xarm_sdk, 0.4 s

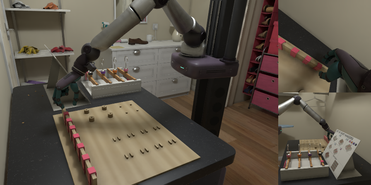R 709 162 849, -1 0 -100, 98 22 -1, 35, tips 15 22 124, 24 71 125, 6 71 126, -10 41 66, -21 39 59. Base. Camera 649 987 1223, -27 -89 -37, -96 28 3
arm.set_servo_cartesian([709.3, 161.7, 848.8, -179.7, -0.1, 102.6])
arm.set_gripper_position(307)
arm.move_thumb(14.6, 21.7, 124.5)
arm.move_index(23.8, 71.3, 125.2)
arm.move_middle(6.0, 71.5, 125.7)
arm.move_ring(-10.1, 40.6, 65.5)
arm.move_little(-21.1, 39.1, 59.4)
base.move(0.0, 0.0, 0.0)

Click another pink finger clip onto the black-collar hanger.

arm.set_servo_cartesian([717.0, 166.2, 841.3, -180.1, -0.1, 102.5])
arm.move_thumb(14.8, 21.0, 124.5)
arm.move_index(23.9, 72.0, 125.2)
arm.move_ring(-10.2, 40.6, 65.6)
arm.move_little(-21.6, 39.1, 59.4)
